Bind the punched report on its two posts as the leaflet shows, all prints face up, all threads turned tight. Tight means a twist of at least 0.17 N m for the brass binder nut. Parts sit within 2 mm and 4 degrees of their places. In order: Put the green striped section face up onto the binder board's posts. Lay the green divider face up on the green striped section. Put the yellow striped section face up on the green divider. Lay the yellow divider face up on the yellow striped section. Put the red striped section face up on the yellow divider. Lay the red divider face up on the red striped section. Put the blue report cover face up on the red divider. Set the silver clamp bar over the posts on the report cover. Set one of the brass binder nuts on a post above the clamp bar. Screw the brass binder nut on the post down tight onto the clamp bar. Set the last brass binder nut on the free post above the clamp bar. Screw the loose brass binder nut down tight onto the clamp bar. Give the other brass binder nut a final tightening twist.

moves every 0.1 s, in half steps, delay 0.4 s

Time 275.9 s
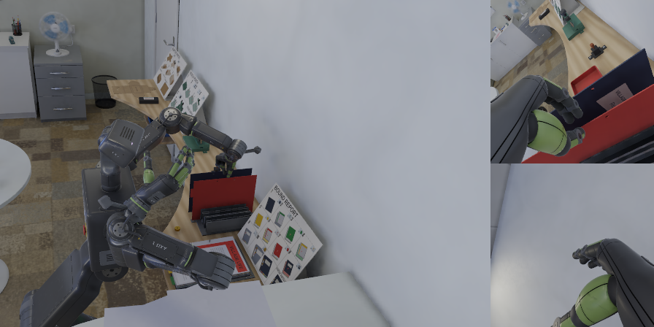C530 R465651518505444583590466472096t515488623i521606624m504606625r487607622l472604602e504726492 L510769691497600506534507406011t515466624i524440625m507440626r490460566l478461559e447706682

L498520504
L498522504t500497500i500503500m500503499
L497520501t500496499i500502500r500500499
L497518501t500497500i500503500m500503500r500499500
L498516499t500496499i499502499m500502499r500500499
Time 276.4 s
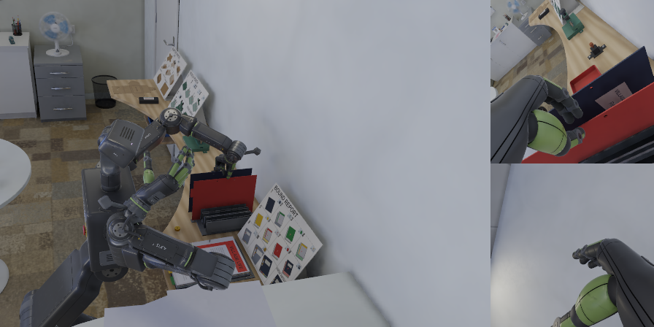C530 R465651518505444583590466472096t515488623i521606624m504606625r487607622l472604602e504726492 L509772692497600506534507406011t515466624i524440625m507440626r490460566l478461559e447706682

L498512499t500500501i500501500m500501500r500500501
Lt500496499i500503499m500503499r500500499
Lt500502501i500498501m500499501r500500501
Lt500496499i500501500m500502500r500500499
Lt501491497i499504499m499504498r500500497l501499498
